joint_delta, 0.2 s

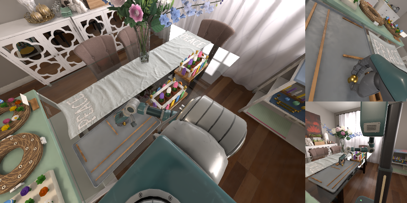R joints 0 25 -24 103 44 -62 -37, 405 -71 35, -1 -1 -100, 51 86 -1, 17, tips 15 31 124, 24 63 125, 7 63 125, -9 40 63, -21 39 57. Torso joints 811. Base. Head -46 60. Camera 98 -51 755, 34 -36 -87, -72 -69 0

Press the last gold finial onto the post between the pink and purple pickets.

R494505521543499464520485t501514495i499491497m499493497r499500498l501500497
